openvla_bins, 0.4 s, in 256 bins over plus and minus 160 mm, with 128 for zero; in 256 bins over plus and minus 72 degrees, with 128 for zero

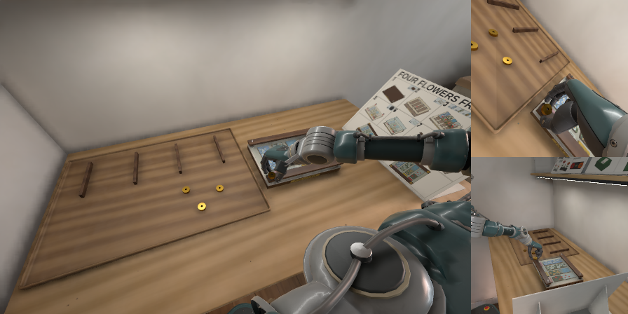R 124 57 624, 0 70 71, -58 -58 58, 30, tips 15 24 125, 23 70 125, 6 69 125, -10 40 66, -22 39 59. Base. Head -38 46. Camera 558, 0 -69 -72

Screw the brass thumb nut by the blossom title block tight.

128 128 129 129 100 98 81 128 128 128 128 128 128 128 128 128 128 128 128 128 128 128 128 128 128 128 128
